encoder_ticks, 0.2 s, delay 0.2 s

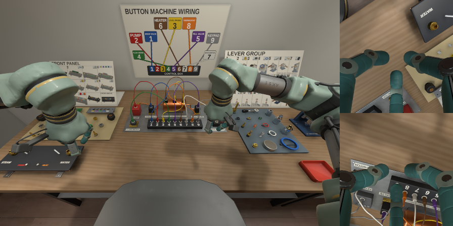R joints 93 39 -80 120 -136 131 139, 436 -181 165, 8 -11 -99, 29 95 -8, 25, tips 0 -20 147, 18 10 147, -18 10 147. L joints 106 58 -86 139 -134 144 115, 331 309 200, 5 29 -96, -2 96 29, 23, tips 0 20 146, 17 -10 147, -17 -10 146. Torso joints 308. Base. Head 0 42. Camera 109 1 549, 74 0 -68, 0 -100 0
3109,2490,1133,3410,501,3544,3632,25,0,-20,147,18,10,147,-18,10,147,3257,2707,1064,3634,525,3689,3353,23,0,20,146,17,-10,147,-17,-10,146,308,0,0,2048,2047,2531

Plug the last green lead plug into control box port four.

3220,2633,1065,3564,549,3612,3474,25,0,-20,146,18,11,147,-18,10,147,3257,2706,1063,3634,525,3689,3353,24,0,20,146,16,-10,146,-16,-10,146,308,0,0,2048,2046,2531
